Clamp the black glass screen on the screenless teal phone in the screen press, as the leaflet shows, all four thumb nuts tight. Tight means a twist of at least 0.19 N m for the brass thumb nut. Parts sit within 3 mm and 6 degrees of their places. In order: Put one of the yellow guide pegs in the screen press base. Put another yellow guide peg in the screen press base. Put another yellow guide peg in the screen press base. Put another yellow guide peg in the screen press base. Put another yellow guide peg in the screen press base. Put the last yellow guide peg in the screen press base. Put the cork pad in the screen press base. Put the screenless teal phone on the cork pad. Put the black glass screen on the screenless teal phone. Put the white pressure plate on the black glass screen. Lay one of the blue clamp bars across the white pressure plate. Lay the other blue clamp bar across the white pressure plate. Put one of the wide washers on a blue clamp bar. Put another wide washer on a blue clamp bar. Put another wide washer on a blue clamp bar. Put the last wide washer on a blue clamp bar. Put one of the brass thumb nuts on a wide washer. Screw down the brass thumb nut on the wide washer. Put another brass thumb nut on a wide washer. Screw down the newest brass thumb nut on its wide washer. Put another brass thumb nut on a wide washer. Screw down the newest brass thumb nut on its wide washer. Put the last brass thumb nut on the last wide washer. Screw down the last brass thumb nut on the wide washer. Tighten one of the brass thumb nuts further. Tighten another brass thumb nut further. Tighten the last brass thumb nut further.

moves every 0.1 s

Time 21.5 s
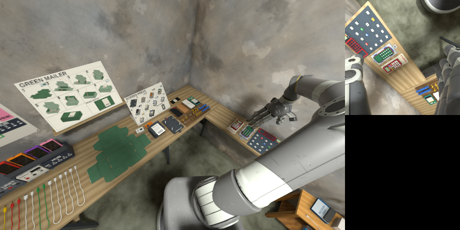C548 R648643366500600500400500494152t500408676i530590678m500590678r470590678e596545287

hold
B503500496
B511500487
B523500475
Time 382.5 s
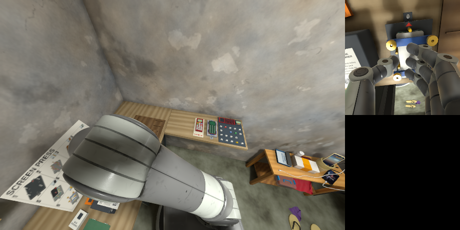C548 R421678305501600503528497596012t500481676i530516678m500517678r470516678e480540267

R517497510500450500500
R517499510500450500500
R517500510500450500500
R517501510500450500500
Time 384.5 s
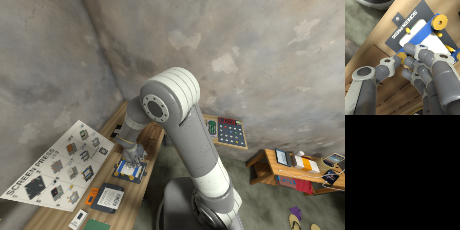C548 R443686319497600499412496453004t500486677i530509678m500513680r470510678e499537297

R500503500500505500500t500509496i500497498m500493497r500497498
R500504500500512500500t500516492i500493496m500489495r500493496
R500504500499522500500t500524487i500490495m500484493r500490495
R500503499499534500500t500524487m500483493
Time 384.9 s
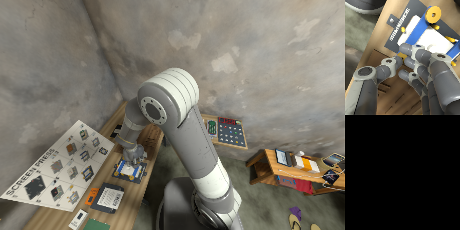C548 R443686319496600499403496477002t500488676i530501674m500514679r470501674e498537295

R499503499500545500500
R499503499500551500500
R499503500500552500500e485501480
R498503500500552499500
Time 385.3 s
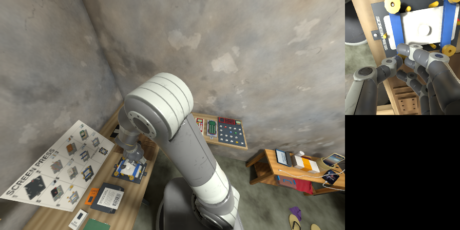C548 R443686319496600501409496541002t500489676i530498673m500514679r470498673e494536288

R498503500500553499500
R499503501500553500500
R500503502500552500500
R500503502500552500500
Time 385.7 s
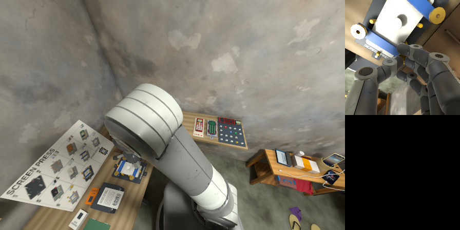C548 R443686319499600503474496597001t500490675i530498673m500514679r470498673e489536280

R500503502500552500500
R501503502500544500500
R501503502500533500500
R501503502500520500500
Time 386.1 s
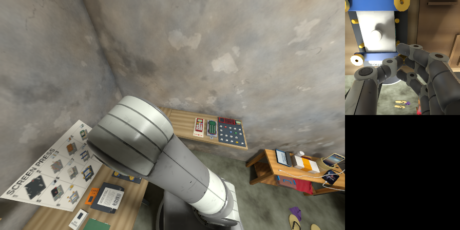C548 R443686319500600504531496595001t500490675i530498673m500514679r470498673e485538274

hold
hold
R502503502499512500500
R502503502499523500500
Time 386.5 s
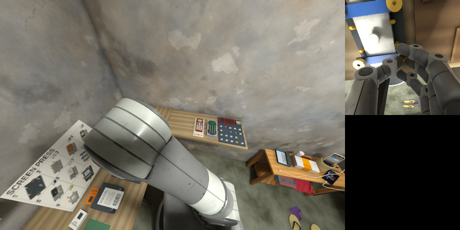C548 R443686319501600503543497590001t500490675i530498673m500514679r470498673e484538273

R502503502500534499500
R502503501500543499500e485509484
R503503501500547500500
R503504501500546500500
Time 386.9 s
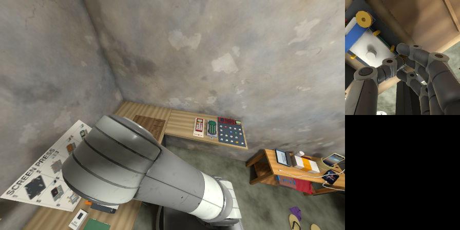C548 R443686319502600502583497556002t500490675i530498673m500515680r470498673e480541267

R503504501500537500500
R503504501500527500500
R503503501500515500500
hold
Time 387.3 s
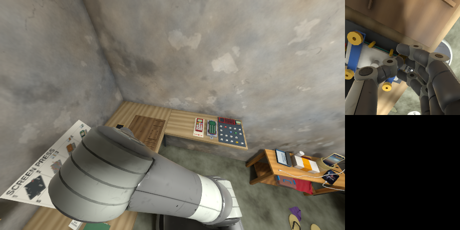C548 R443686319502600501598497519001t500490675i530498673m500515680r470498673e477543263

hold
Rt500521489
R503502500t500514492i500505501m500486494r500504501
R503501500t500501498i500513504m500495497r500512504
Rt500492501i500518505m500501498r500517505
R503500500t500491501m500502499r500515504
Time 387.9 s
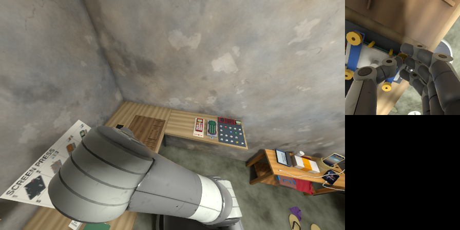C548 R443686319503600501598497518002t500489675i530505675m500514679r470505675e477543263

R501497500t500491501
R499491500500499500500t500495501m500502500
R498485500500495500500t500499500
R496485501500479500500
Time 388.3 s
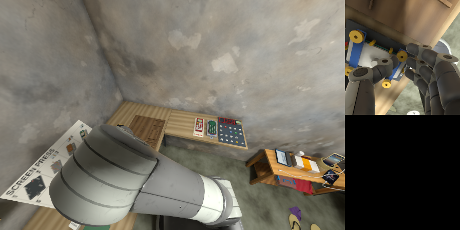C548 R443682319503600501598497521013t500481676i530516678m500516678r470516678e480541263

R492489502500462499500
R489493503500453499500
R489495502500450500500
R489496502500450500500
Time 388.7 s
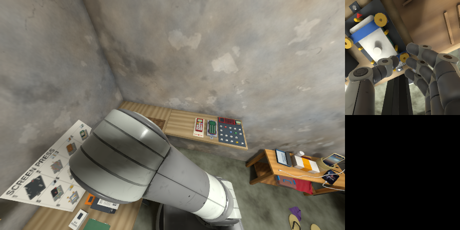C548 R439678320502600503563496578012t500481676i530516678m500517678r470517678e484538268

R489498502500450500500
R489499503500450500500e505499514
R489499503500450500500e504499514
R490499502500450500500e505499516
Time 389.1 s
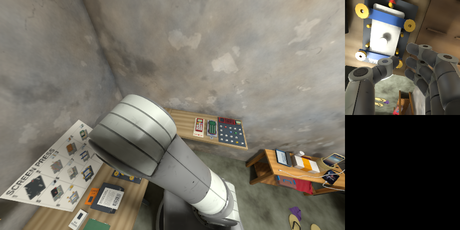C548 R434678321500600504490496599012t500481676i530516678m500517678r470517678e486537275

R490500502500450500500e505500517
R489500503500450500500e504502517
R489500503499450500500e503503518
R489501503499450500500
